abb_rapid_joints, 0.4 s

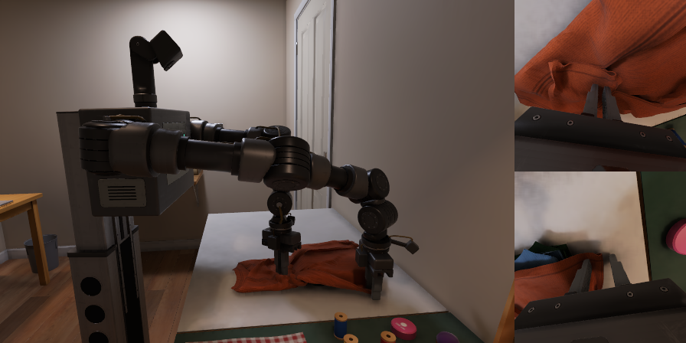R joints 86 0 -123 34 -63 26 -49, 677 -156 18, 1 6 -100, 2 -100 -6, 33. L joints 87 -8 -110 88 -65 -4 57, 442 -67 23, 1 -10 -100, 78 -62 7, 10. Torso joints 731. Base. Camera 403 -848 468, -3 98 -18, 100 3 -2
T_ROB_R: MoveAbsJ [85.5,0.3,-122.6,34.4,-63.0,25.7,-49.1], vmax, fine, tool0;
T_ROB_R: g_MoveTo 33.4;
T_ROB_L: MoveAbsJ [86.9,-7.8,-109.7,88.3,-65.2,-3.6,57.0], vmax, fine, tool0;
T_ROB_L: g_MoveTo 9.6;
Set_torso [731.5];
Set_base [0.0,0.0,0.0];

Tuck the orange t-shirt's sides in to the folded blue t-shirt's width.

T_ROB_R: MoveAbsJ [85.0,-0.2,-123.3,33.3,-62.5,26.3,-49.3], vmax, fine, tool0;
T_ROB_L: MoveAbsJ [86.5,-7.8,-110.0,87.9,-65.0,-3.8,56.7], vmax, fine, tool0;
T_ROB_L: g_MoveTo 9.8;
